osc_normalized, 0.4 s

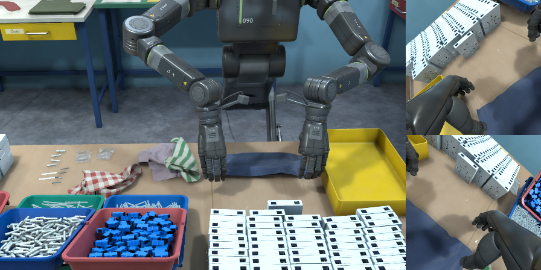R 549 -166 66, -29 5 -96, 95 10 -28, 77, tips 15 1 124, 21 93 126, 4 93 125, -13 94 122, -27 93 108. L 551 77 69, -30 -4 -95, -95 11 29, 77, tips 15 -1 124, 21 -93 126, 4 -93 125, -13 -94 122, -28 -94 107. Base. Camera 1562 -225 808, -85 1 -53, 2 100 -1

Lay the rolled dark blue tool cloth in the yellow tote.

[-0.133, 0.024, 0.080, 0.031, -0.168, 0.000, -0.89, -0.001, -0.050, -0.003, 0.000, 0.039, 0.000, 0.000, 0.051, 0.000, 0.000, 0.048, 0.000, -0.003, 0.037, -0.015, -0.128, -0.031, 0.080, -0.037, -0.180, 0.011, -0.88, 0.000, 0.047, -0.003, 0.000, -0.039, 0.000, 0.000, -0.049, 0.000, 0.000, -0.049, 0.001, -0.001, -0.040, -0.022, 0.000, 0.000, 0.000]
